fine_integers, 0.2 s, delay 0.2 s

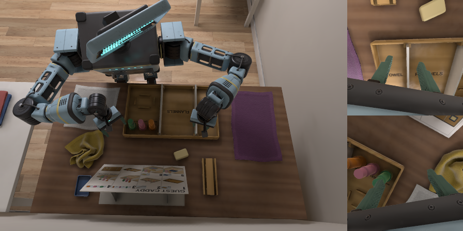R 426 -74 145, 16 13 -98, 54 -84 -3, 90. L 463 340 162, -1 -1 -100, -38 -93 1, 52. Base. Camera 816 160 1157, -39 5 -92, 11 99 1
42597,-7417,14490,-29243,-8457,-2931,8984,46347,34020,16244,30760,-6043,-110,5194,0,0,0

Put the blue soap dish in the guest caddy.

45029,-15912,14335,-30414,-5748,-1929,8984,46338,34009,16231,30767,-6044,-115,5194,0,-16,1
